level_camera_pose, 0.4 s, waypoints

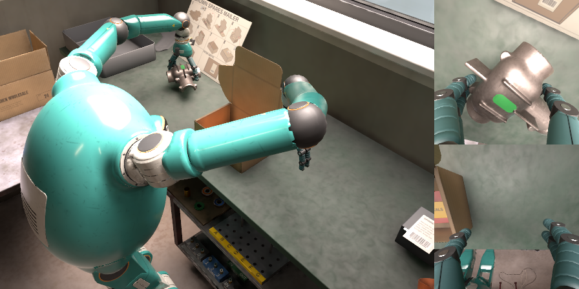R 214 829 945, 0 100 0, 67 0 -74, 122, tips 0 -70 146, 12 69 147, -12 69 147. L -144 912 1570, 0 100 0, 83 0 -56, 116, tips 0 69 147, 12 -59 147, -12 -70 148. Base. Camera 982, 0 64 76, 100 0 0
R554707486500600500567500426122t500500500i500500500m500500500 L464728642500600500583500444116t500500500i500500500m500500500 B500500500

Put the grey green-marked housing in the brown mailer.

R554708486500600500567500426122i500500499 L465718629499600498585500448102t500464504i500529501m500531505
